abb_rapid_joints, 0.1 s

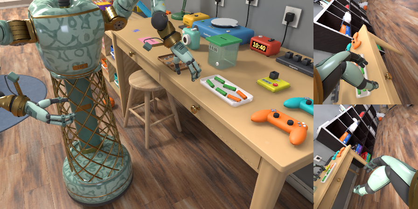R joints 119 51 22 106 56 -33 -49, 408 -100 161, -17 97 -17, 93 10 -35, 52, tips 13 7 105, 18 71 105, 3 72 105. L joints 151 29 10 108 -91 -44 73, 436 303 184, -11 22 -97, -94 -35 3, 53, tips 13 -7 105, 18 -73 106, 3 -73 105. Torso joints 532. Camera 1099 -138 584, -75 37 -55, 45 89 -2
T_ROB_R: MoveAbsJ [118.6,51.3,21.9,105.7,55.9,-32.8,-49.3], vmax, fine, tool0;
T_ROB_R: g_MoveTo 51.6;
T_ROB_R: Set_thumb [12.7,7.3,104.7];
T_ROB_R: Set_index [17.8,71.5,105.1];
T_ROB_R: Set_middle [3.5,71.6,105.2];
T_ROB_L: MoveAbsJ [151.0,29.3,10.1,107.9,-91.0,-44.1,73.2], vmax, fine, tool0;
T_ROB_L: g_MoveTo 53.4;
T_ROB_L: Set_thumb [12.8,-6.8,104.7];
T_ROB_L: Set_index [17.8,-72.6,105.7];
T_ROB_L: Set_middle [3.5,-73.0,105.1];
Set_torso [532.3];

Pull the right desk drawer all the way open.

T_ROB_R: MoveAbsJ [117.0,47.9,20.4,103.0,54.9,-32.0,-47.6], vmax, fine, tool0;
T_ROB_R: g_MoveTo 52.6;
T_ROB_R: Set_thumb [12.8,6.8,104.7];
T_ROB_R: Set_index [17.7,71.7,105.1];
T_ROB_R: Set_middle [3.5,71.4,105.2];
T_ROB_L: MoveAbsJ [145.7,22.3,8.6,110.4,-100.3,-42.7,82.2], vmax, fine, tool0;
T_ROB_L: g_MoveTo 54.2;
T_ROB_L: Set_thumb [12.9,-6.3,104.7];
T_ROB_L: Set_index [17.7,-73.1,105.4];
T_ROB_L: Set_middle [3.5,-72.8,105.1];
